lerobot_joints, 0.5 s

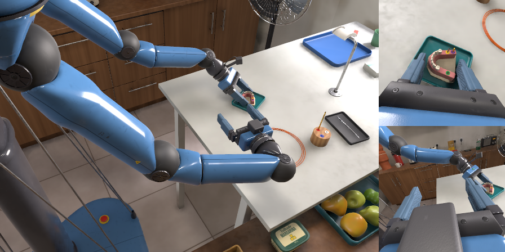R joints 15 29 55 88 -109 -96, 565 -127 1062, -8 100 0, 100 8 -1, 94. L joints 0 35 40 50 -43 110, 747 95 902, 59 -53 -61, -67 -75 0, 64. Torso joints 769. Base. Camera 163 -737 1736, 27 65 -71, 93 -37 1
{"right_j1.pos": 15.0, "right_j2.pos": 28.8, "right_j3.pos": 55.2, "right_j4.pos": 87.9, "right_j5.pos": -109.2, "right_j6.pos": -96.1, "right_grip.pos": 100, "left_j1.pos": -0.4, "left_j2.pos": 34.9, "left_j3.pos": 40.1, "left_j4.pos": 50.2, "left_j5.pos": -42.9, "left_j6.pos": 110.4, "left_grip.pos": 68, "t1.pos": 769.0, "forward.pos": 0.0, "left.pos": 0.0, "turn_left.pos": 0.0}

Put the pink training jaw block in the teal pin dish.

{"right_j1.pos": 14.9, "right_j2.pos": 28.7, "right_j3.pos": 55.3, "right_j4.pos": 88.0, "right_j5.pos": -109.2, "right_j6.pos": -96.0, "right_grip.pos": 100, "left_j1.pos": 1.7, "left_j2.pos": 26.8, "left_j3.pos": 63.5, "left_j4.pos": 41.4, "left_j5.pos": -55.1, "left_j6.pos": 123.1, "left_grip.pos": 68, "t1.pos": 769.0, "forward.pos": -0.1, "left.pos": -0.1, "turn_left.pos": 0.0}
